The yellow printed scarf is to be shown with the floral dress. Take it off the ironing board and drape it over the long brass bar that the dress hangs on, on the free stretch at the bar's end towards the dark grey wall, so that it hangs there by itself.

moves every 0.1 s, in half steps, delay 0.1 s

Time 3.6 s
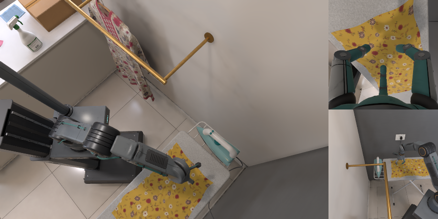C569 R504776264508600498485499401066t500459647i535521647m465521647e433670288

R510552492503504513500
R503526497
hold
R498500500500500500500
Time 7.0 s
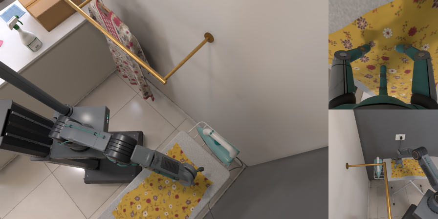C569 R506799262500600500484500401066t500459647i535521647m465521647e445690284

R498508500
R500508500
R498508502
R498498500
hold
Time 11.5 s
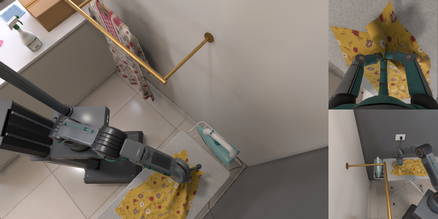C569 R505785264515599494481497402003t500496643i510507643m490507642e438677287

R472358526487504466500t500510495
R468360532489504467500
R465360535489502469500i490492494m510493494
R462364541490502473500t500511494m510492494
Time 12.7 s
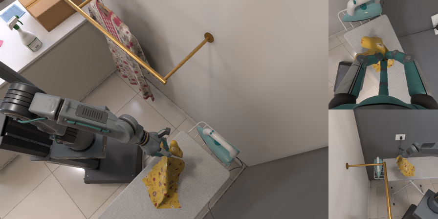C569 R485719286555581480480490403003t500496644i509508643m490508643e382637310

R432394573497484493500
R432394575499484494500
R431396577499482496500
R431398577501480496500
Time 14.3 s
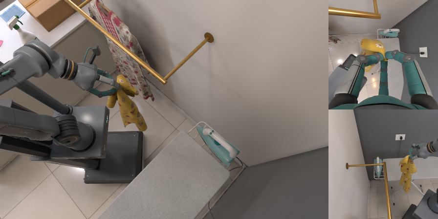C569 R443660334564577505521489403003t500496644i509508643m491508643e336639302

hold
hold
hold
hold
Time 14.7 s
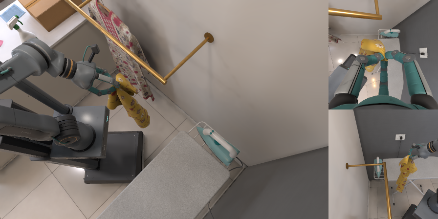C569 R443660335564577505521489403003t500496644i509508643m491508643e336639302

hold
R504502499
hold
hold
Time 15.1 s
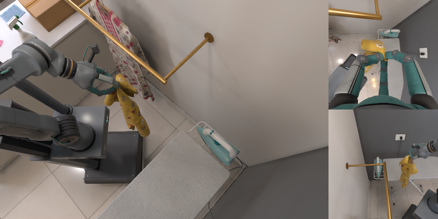C569 R443660335564577505521489403003t500496644i509508643m491508643e336639302

hold
hold
R502500519498498498500
R501500543497494497500
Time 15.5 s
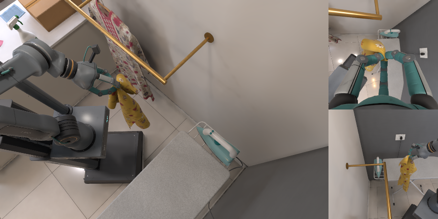C569 R444660335564577505521489403003t500496644i509508643m491508643e336639302

R502500574495490497500
R507500598493488496500
R512502620491484496500
R519504633489482495500
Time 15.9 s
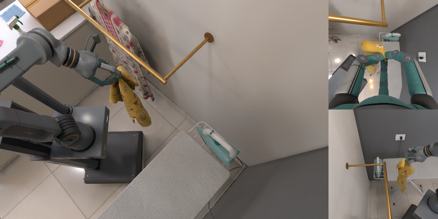C569 R444660347565576506526485405003t500496644i509508643m491508643e342638300

R527504637487480495500
R537504637487480495500
R548506634487478495500
R559506630487478493500
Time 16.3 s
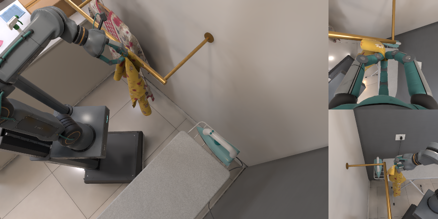C569 R448661367566575507534478409003t500496644i509508643m491508643e356636307

R570508624489478493500
R580508616489480493500
R590512610489480495500
R596514603487480495500
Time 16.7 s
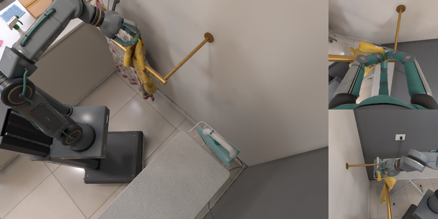C569 R461662391567573509545469416002t500496644i509508643m491508643e370636323

R594522595487480495500
R589530588486480497500
R581540580488480497500
R574548572488482499500
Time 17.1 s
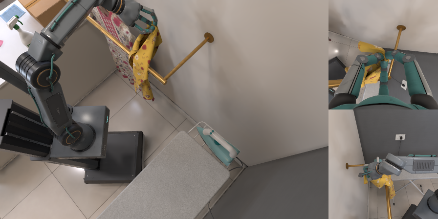C569 R476666407567573510553462425002t500496644i509508643m491508643e384641340

R564556562490482500500
R554564553490484500500
R544572543489484502500
R535580535489486504500
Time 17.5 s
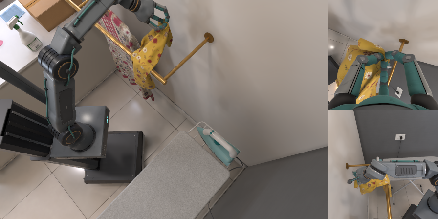C569 R487676418566574512561457433002t500496644i509508643m491508643e395649351

R527588525488486506500
R517592514488488508500
R506594501490490508500
R495594493492490510500t500512494
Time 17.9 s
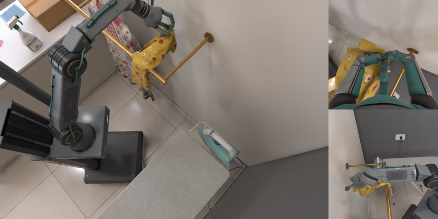C569 R491691422562577511567455441002t500496644i509508643m491508643e400653356

R486592482493492513500
R479590475493494513500
R473586467495496513500t500512493i489490492
R467584464495498515500m511490493
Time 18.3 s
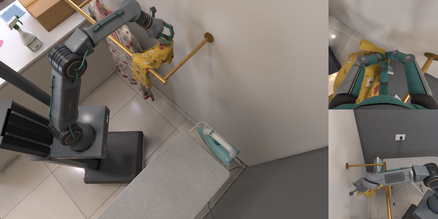C569 R489707420557582510572457446003t500497645i509509644m491509643e400653355

R462580459496498516500
R461574456496500516500
R464562459497500512500
R469548464498500510500
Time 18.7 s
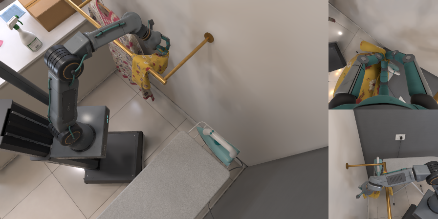C569 R483721413550586509576462447002t500497645i509509644m491508643e399651352

R481528477
hold
hold
hold
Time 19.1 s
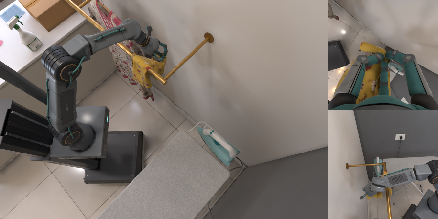C569 R480726410547588508577464448002t500497645i509509644m491508643e398649350

hold
R498498498
hold
R497496497
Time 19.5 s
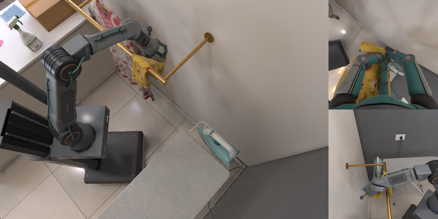C569 R480726410547588508577464448002t500497645i509509644m491508643e398649350

R497496495
hold
hold
R498498498
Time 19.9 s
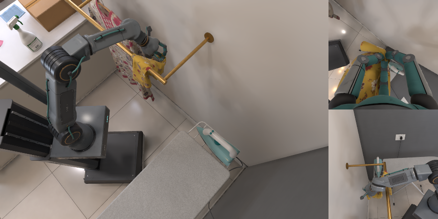C569 R479726410547588508577464448002t500497645i509509644m491508643e397649350

hold
hold
Rt500510494i490491493m510491493
Rt500488505i507501504m492501504
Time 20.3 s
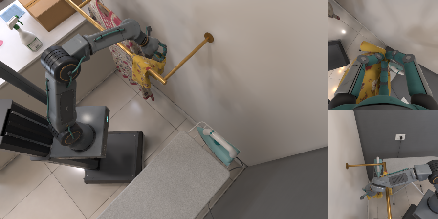C569 R479726410547588508577464448002t500497645i509509644m491508643e397649350

Rt500452509i540520509m460520509
Rt500433505i556530504m444530504
Rt500440497i552529498m448529498
Rt500463492
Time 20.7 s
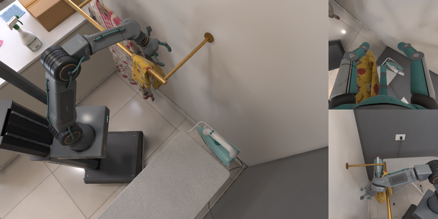C569 R479726410547588508577464448076t500455654i540524653m460524653e397649350

hold
hold
Ri502501499
hold
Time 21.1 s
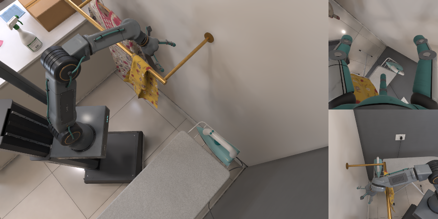C569 R479726410547588508577464448142t500418646i570541647m430540647e397649350

hold
hold
hold
hold
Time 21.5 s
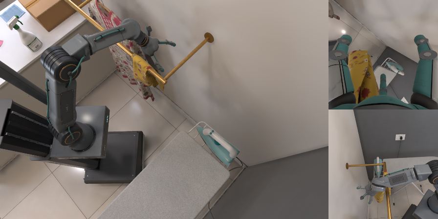C569 R479726410547588508577464448142t500418646i571541647m429541647e397649350

hold
hold
R500500498
hold
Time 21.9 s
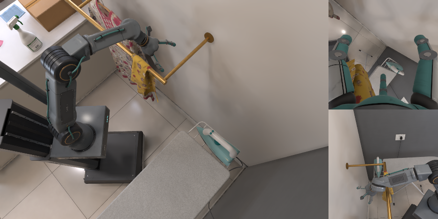C569 R479726410547588508577464448142t500418646i571541647m429541647e397649350

hold
hold
R499476496500500498500
R499452496501500496500
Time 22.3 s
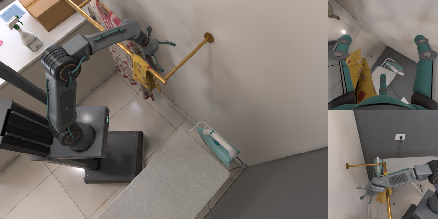C569 R479726410547588508577464448142t500418646i571541647m429541647e397649350

R497420495502500492500
R497396497502500490500
R495376495501500488500
R495362495501500486500
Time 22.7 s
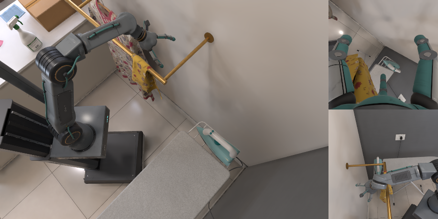C569 R479713410550586509576461447142t500418646i571541647m429541647e395647348

R494356492501500486500
R492352490504500484500
R489354487503502486500
R486354482503502486500
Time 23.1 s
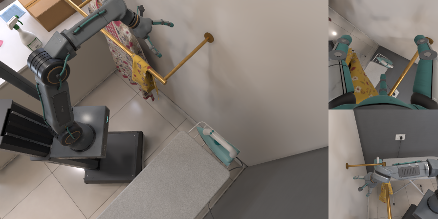C569 R478689409557581510572456447142t500418646i571541647m429541647e390645344

R479356477503502488500
R472362469501500488500
R458374452502502490500
R441390433502504492500
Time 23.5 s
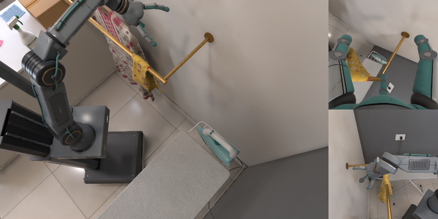C569 R474666405563577510569451446142t500418646i571541647m429541647e387643342

R427410416501506494500
R415428405
R410444398498506498500
R407456393498508500500
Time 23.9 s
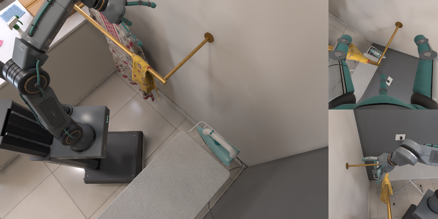C569 R462651392566575510566449444142t500418646i571541647m429541647e378638333

R408464391500508500500
R408470391500508500500
R412476398500508500500
R420482408
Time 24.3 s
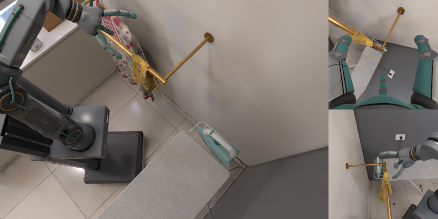C569 R447645375567574507563449441142t500418646i571541647m429541647e365635317

R437488426500506502500
R453492444
R473496465
hold
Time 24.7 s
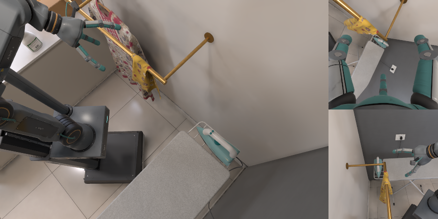C569 R436643363567574505561449440142t500418646i571541647m429541647e356636305

hold
hold
R502498498
hold
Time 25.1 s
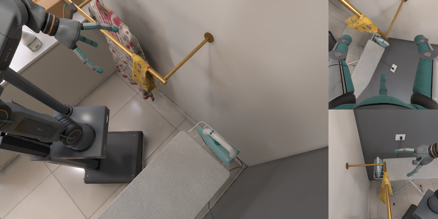C569 R435643362567575505561449440142t500418646i571541647m429541647e355636303

hold
hold
hold
hold
